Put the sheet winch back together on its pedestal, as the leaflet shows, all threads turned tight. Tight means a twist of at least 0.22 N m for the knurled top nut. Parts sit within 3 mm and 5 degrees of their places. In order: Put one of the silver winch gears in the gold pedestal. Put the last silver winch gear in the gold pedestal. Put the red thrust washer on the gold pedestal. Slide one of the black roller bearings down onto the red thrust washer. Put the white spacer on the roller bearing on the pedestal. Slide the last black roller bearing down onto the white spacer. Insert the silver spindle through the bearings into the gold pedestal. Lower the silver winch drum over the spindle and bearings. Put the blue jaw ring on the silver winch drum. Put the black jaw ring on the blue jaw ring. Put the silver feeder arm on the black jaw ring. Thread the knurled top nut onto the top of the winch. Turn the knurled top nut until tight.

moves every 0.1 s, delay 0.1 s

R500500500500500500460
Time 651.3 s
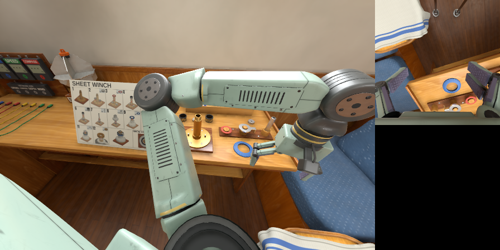C542 R567587298499600500409499542120e482542323

R501501506500497500460
R504502515501493500460
R507503526502488499460
R509504533503484499460
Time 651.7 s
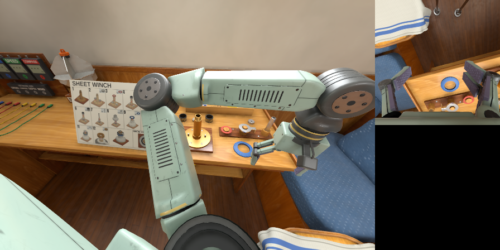C542 R568588302499600501407499536106e482542323

R510504539503482499460
R511504540503481499463e506507505
R511505540503481499500e509511508
R511505539503481500500e510506506
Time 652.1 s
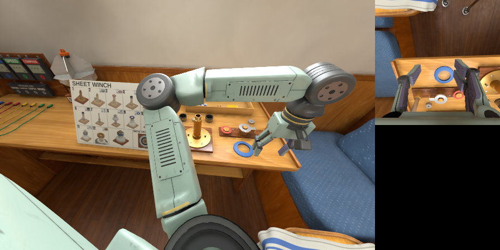C542 R572589318500600505401500510070e483542324

R510505539504481500500
R511505539504481500500
R511505539504481500500
R511505540504481500500
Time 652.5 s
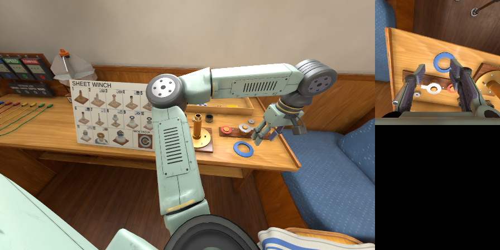C542 R577592335498600509401499483056e488544326

R510504540503481501500
R511504540503481501500
R512505540504481501500
R512506539504481501500
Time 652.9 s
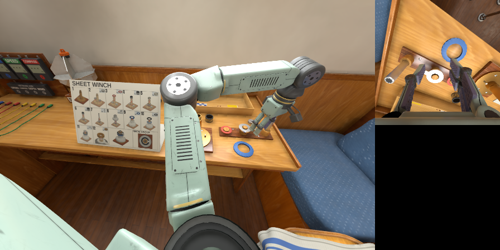C542 R581593351493599511410499456056e496543327

R512506539503481501500
R513507538503481502500
R514508537503481502500
R514509536503482502500
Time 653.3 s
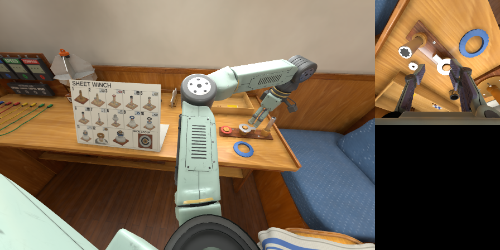C542 R587596369487598512428499431056e511545329

R514511535503482502500
R515513533503481503500
R514516530503481503500e546513496
R512517526503483502500
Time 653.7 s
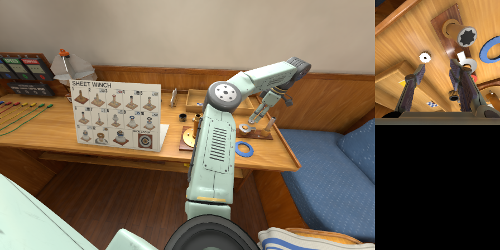C542 R592601382480597511446499416056e525550329

R509516519502486502500
R506513511502490502500
R504509505501494501500
R502504502501497500500
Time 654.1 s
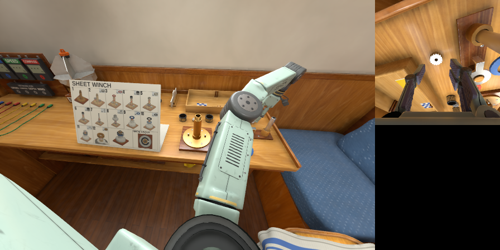C542 R595607389476597509463499407056e540556326

hold
hold
R500500501
hold
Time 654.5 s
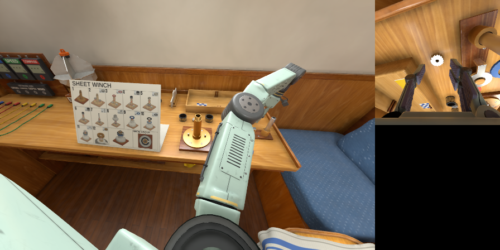C542 R595607389476597509465500406056e541557326

hold
R500502499
R501509499
R501517500
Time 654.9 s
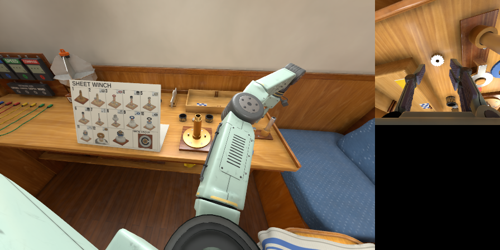C542 R595609389476597509465500407056e541557327

R500520501
R500516500
R500509499
hold
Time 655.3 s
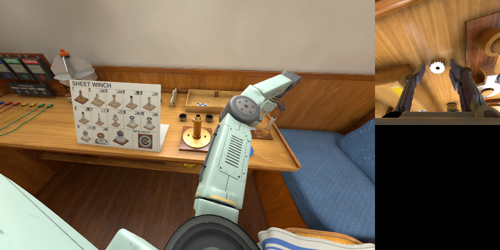C542 R596615389476597509465500406056e540560327

R500500500
hold
R500500500500500500473
hold
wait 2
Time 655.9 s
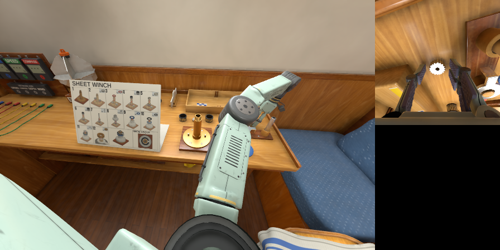C542 R595615389476597509465500406050e540560328

hold
hold
hold
R500500500500500500493
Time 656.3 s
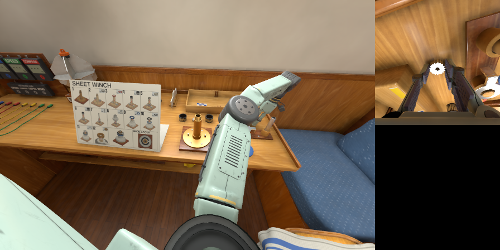C542 R595615389476597509465500406035e540560328

R500498500500500500504
R500488500
R498477499
R486471497500497500500
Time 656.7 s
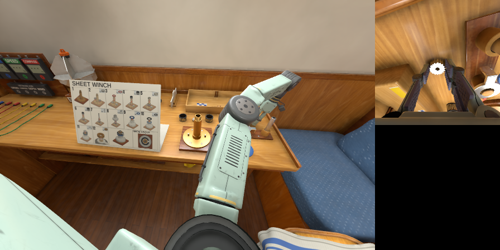C543 R595614389476597509465500406035e540559327

R472470494500493500500
R459474491500491500500
R453481487499491500500
R448488484499491500500
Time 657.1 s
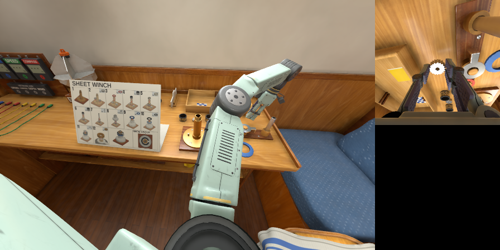C542 R586602387475597508472501404035e528551329

R449493481499491500500
R449498479499491500500
R450501477499491500500
R450503475499491500500
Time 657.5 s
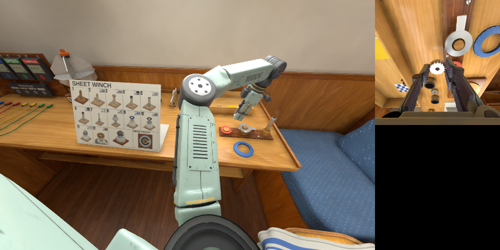C542 R564599379475597505484501401035e504544328

R452503473499491500500
R452503472499490500500e450500486
R452501472499489500500e450502483
R453501472499489500500
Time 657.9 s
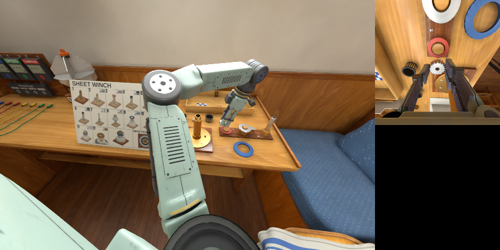C542 R544600368475597502497501400035e481541322

R457501474499489501500
R467504480499490501500
R479507487499493500500
R489507493499496500500
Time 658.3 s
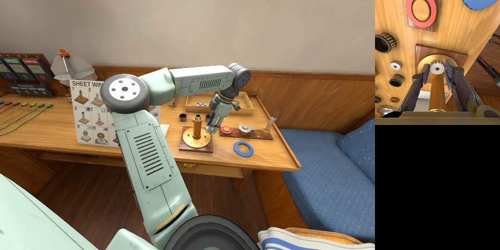C542 R527601358474597498512501401035e465540314

R495504497
R498503499500499500500
R499503500
hold
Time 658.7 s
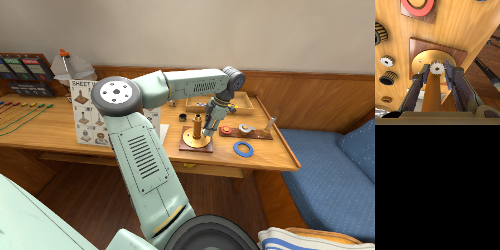C542 R524603356475597496516500401035e462540312

hold
hold
R500504500
R500508500
R500511499
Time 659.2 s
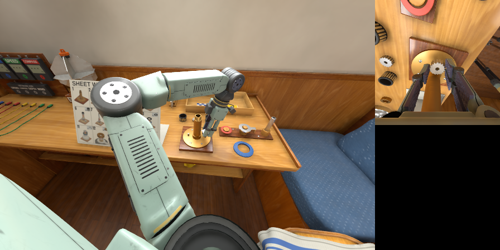C542 R524604356475597496516500401035e462541312

R500511499
R500510500
R500508500
R500505500
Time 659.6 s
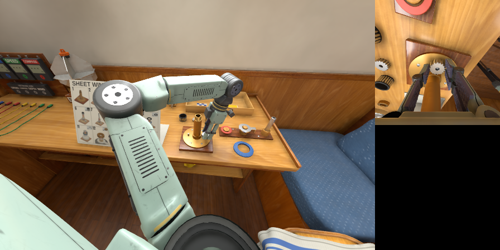C542 R523609356475597496516500401035e461543313

hold
hold
R500501500500500500520
hold
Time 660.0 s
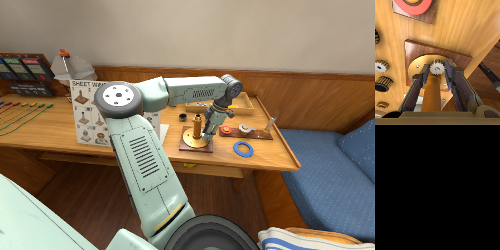C542 R523610356475597496516500401035e461543313

hold
hold
hold
hold
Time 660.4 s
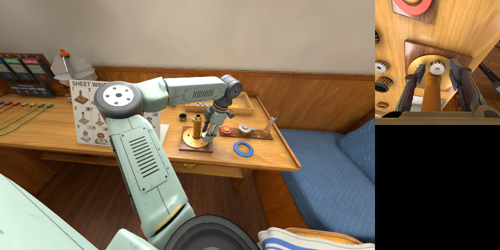C542 R523610356475597496516500401055e461543313

R500494500
R500483500
R501477506500497500500
R504480517500491499500
R503488529500486499500
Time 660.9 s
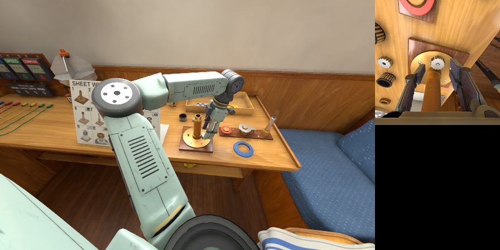C542 R524604357475597496518500402055e462541313

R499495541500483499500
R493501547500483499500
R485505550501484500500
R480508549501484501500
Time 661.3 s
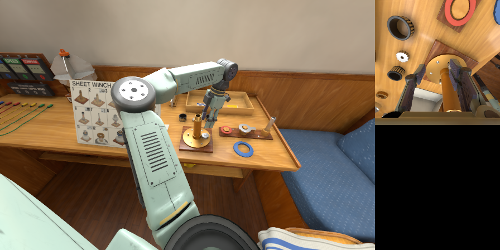C542 R523601372478597490539499408055e469543318

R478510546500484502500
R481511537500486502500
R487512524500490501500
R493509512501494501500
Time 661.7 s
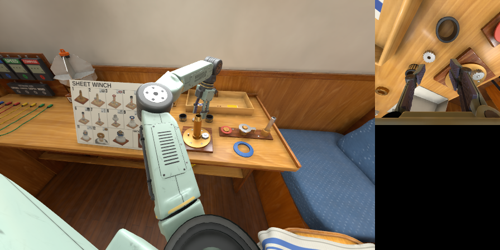C543 R515605391480597484559499419055e478549325

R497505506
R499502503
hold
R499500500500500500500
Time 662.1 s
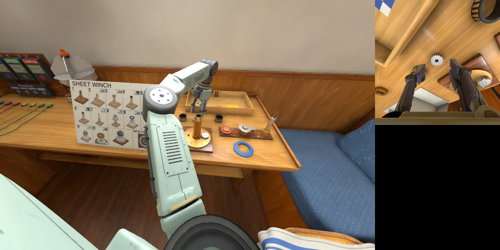C542 R513607394480597483563500422055e480552327

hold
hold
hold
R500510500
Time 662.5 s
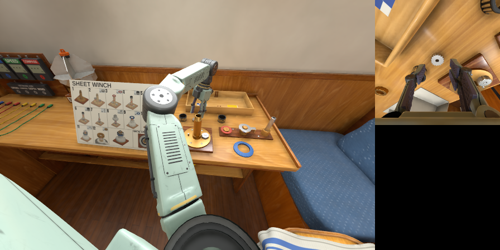C542 R513607394480597483563500423055e480552326

R499519500
R499522500
R500517500
R500510500
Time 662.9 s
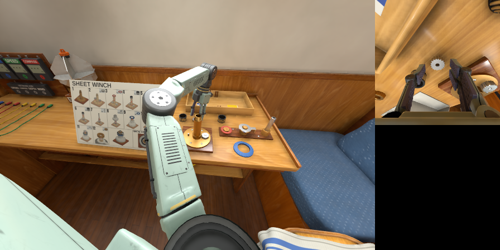C542 R513613394480597483563500422055e479554327

R500503500
hold
hold
R500500500500500500473
hold
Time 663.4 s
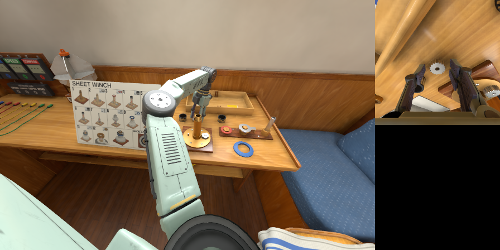C542 R513616394480597483563500422055e479555327

hold
hold
hold
hold
